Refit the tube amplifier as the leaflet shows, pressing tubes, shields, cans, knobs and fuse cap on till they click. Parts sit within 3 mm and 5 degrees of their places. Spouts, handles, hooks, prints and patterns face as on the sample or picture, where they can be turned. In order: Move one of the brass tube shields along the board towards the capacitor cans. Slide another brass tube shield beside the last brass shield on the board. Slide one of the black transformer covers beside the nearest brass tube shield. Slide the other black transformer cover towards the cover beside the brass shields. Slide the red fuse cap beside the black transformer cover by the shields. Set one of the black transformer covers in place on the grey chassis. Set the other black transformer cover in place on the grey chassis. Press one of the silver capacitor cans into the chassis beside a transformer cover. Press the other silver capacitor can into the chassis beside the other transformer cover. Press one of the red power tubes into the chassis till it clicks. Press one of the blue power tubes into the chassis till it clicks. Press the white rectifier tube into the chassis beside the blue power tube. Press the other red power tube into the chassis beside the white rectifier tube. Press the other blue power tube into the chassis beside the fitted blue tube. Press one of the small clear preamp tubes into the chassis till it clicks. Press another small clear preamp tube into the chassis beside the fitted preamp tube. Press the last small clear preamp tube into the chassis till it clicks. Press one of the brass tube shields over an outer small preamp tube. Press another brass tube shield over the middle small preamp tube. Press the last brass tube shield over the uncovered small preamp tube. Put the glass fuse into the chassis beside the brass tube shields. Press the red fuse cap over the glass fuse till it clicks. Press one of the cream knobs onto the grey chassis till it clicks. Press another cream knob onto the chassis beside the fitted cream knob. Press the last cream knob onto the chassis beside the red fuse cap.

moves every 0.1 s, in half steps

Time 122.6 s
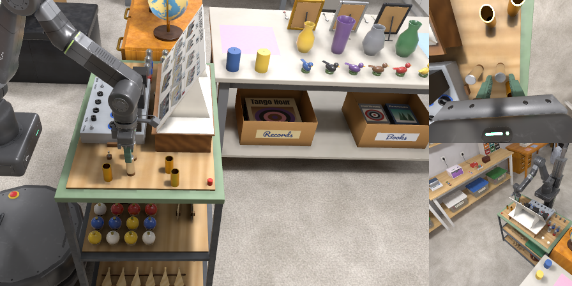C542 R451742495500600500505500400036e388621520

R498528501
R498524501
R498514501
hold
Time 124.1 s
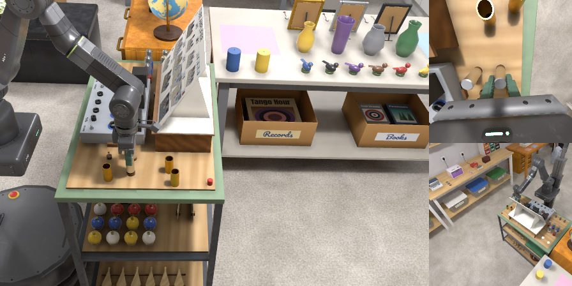C542 R451746495500600500505500400025e390623520

R498432505
R497416512
R496414537
R494424561
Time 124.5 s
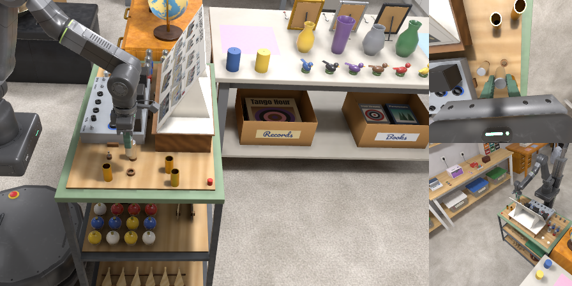C542 R451731498500600500505500400025e381617523

R493440583
R493454592
R493462596
R491462597500500500500
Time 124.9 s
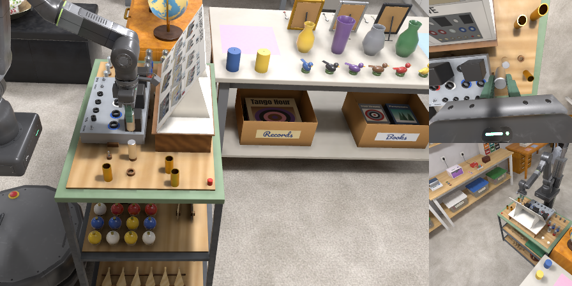C542 R450720519500600500505500400025e372613531

R491462597
R491462597
R493462596
R493468596
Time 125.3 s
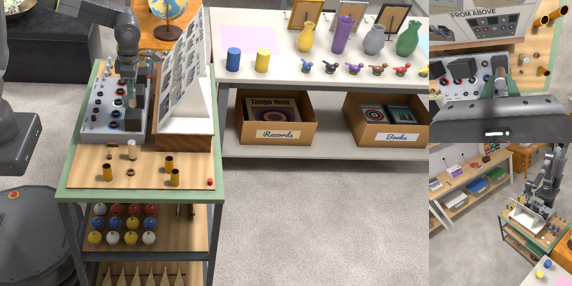C542 R448713538500600499505499400025e366611537

R493496588
R493532574
R495566545
R497580517
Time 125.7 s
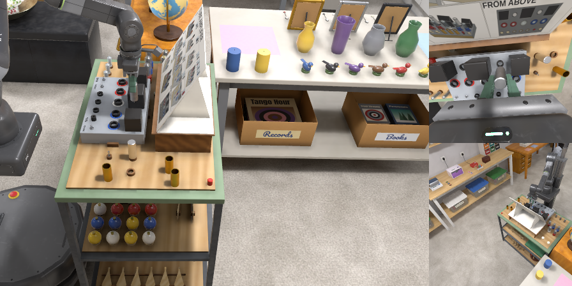C542 R447720554500600500505500400025e368612543

R498568501
R498546496
R496522497
hold
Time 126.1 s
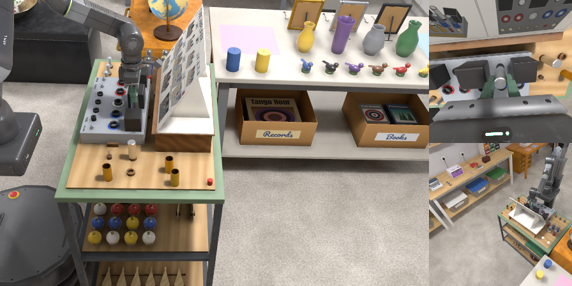C542 R447729553500600500505500400025e374615545

hold
hold
hold
R499498498
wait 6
R497506499
R497514499
